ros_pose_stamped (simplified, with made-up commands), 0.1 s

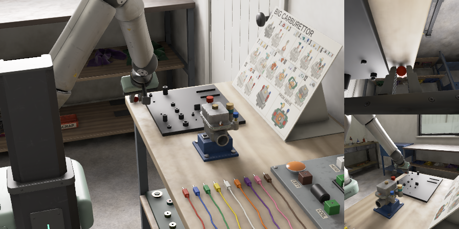R 422 -330 866, 62 4 -78, -7 100 0, 18. Camera -1285 -23 1649, 87 -22 -44, -26 -96 -3
pose: {position: {x: 0.4223, y: -0.3303, z: 0.8661}, orientation: {x: -0.033, y: 0.943, z: 0.010, w: 0.331}}
gripper: {position: 0.0179}

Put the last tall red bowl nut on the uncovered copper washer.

pose: {position: {x: 0.4216, y: -0.3310, z: 0.8731}, orientation: {x: -0.032, y: 0.943, z: 0.011, w: 0.331}}
gripper: {position: 0.0145}
